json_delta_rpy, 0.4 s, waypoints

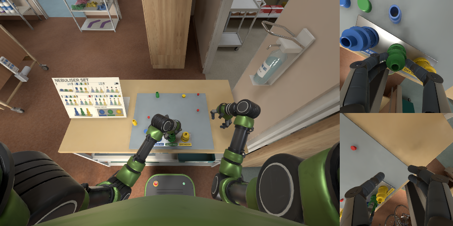R 455 -289 988, 1 0 -100, -72 -70 -1, 51, tips 0 -35 145, 12 33 146, -12 33 147. L 401 -13 907, 0 5 -100, 40 -92 -5, 34, tips 0 26 145, 12 -25 147, -12 -25 147. Base. Head 0 60. Camera 99 -1 1711, 50 0 -87, 0 -100 0

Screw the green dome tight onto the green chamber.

{"right": {"position": {"x": 0.0, "y": -0.1, "z": -0.1}, "thumb": {"thumb_x": 0.0, "thumb_y": -0.1, "thumb_z": 0.0}, "index": {"index_x": 0.0, "index_y": -0.4, "index_z": 0.0}, "middle": {"middle_x": 0.0, "middle_y": -0.2, "middle_z": 0.1}}, "left": {"position": {"x": 0.0, "y": -0.5, "z": 0.3}, "rotation": {"roll": 0.0, "pitch": 0.0, "yaw": -0.1}, "grip": 0.13, "thumb": {"thumb_x": 0.0, "thumb_y": -26.5, "thumb_z": -11.3}, "index": {"index_x": 0.0, "index_y": 21.6, "index_z": -7.8}, "middle": {"middle_x": 0.0, "middle_y": 21.7, "middle_z": -7.5}}, "base": {"forward": 0.0, "left": -0.2, "turn_left": 0.0}, "head": {"pan": -0.1, "tilt": 0.0}}
